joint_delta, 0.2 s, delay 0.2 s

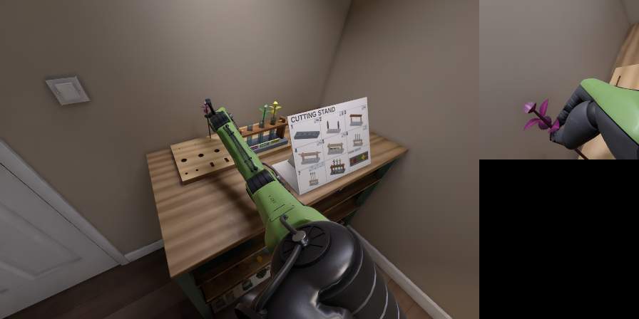R joints 43 36 68 -49 106, 726 -544 166, 93 5 -38, 3 -100 -6, 0, tips 15 36 124, 16 53 126, 7 44 68, -10 41 61. Torso joints 634. Base. Head -49 40. Camera 106 -64 539, 51 -57 -64, -75 -66 0

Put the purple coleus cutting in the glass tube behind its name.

R478525557451536500t501506499i501494498m500500501r500500500 B500500500
